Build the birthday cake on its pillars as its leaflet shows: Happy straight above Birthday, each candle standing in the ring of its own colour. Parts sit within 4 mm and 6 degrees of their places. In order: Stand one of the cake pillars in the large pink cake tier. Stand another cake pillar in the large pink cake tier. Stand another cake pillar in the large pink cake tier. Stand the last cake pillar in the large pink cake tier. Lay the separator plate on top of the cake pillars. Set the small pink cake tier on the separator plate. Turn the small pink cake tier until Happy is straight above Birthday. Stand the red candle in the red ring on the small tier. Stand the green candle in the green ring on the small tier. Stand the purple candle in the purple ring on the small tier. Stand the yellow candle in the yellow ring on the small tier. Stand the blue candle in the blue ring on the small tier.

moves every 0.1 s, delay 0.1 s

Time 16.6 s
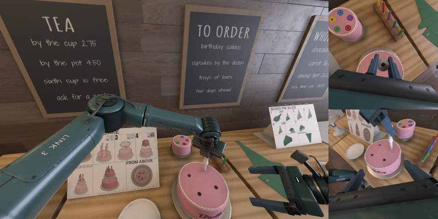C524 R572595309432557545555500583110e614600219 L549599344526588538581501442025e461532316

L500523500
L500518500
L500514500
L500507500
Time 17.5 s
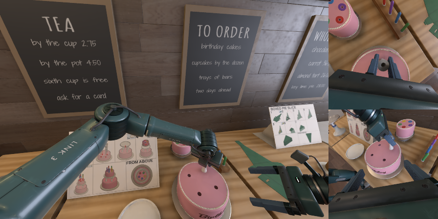C524 R572595309432557545555500583110e614600219 L549609344526588539581501442028e463539317

hold
hold
hold
hold
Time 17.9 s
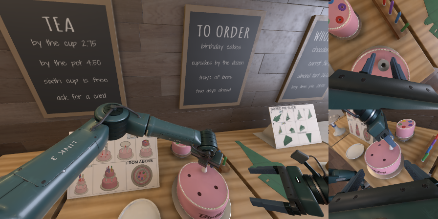C524 R572595309432557545555500583110e614600219 L549609344526588539581501442042e463539317

hold
hold
hold
hold
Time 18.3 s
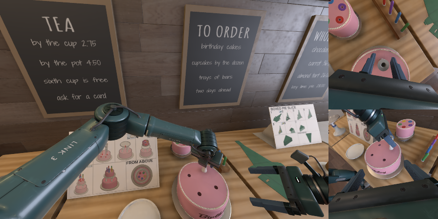C524 R572595309432557545555500583110e614600219 L549609344526588539581501442042e463539317

hold
hold
hold
L496489495e494490500
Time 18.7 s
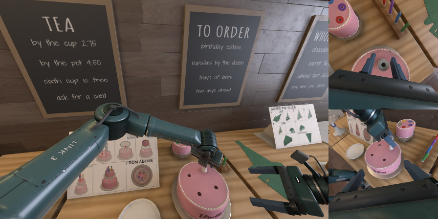C524 R572595309432557545555500583110e614600219 L549609344526588539581501442042e463539317

L492476491e491479499
L487465489
L482462492
L474462501
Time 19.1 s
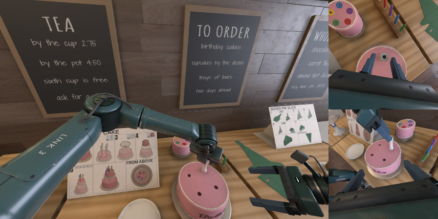C524 R572595309432557545555500583110e614600219 L545599340527588539581501442042e459532316

L467464509500500500503
L464465515
L462465517500499500500
L461468518
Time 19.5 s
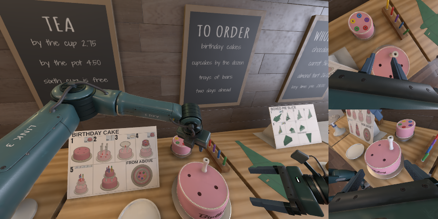C524 R572594309432557545555500583110e614600219 L531583344527588539581501442045e445524316

L459472519
L456477520
L454483521
L453489522500499500500e462501489
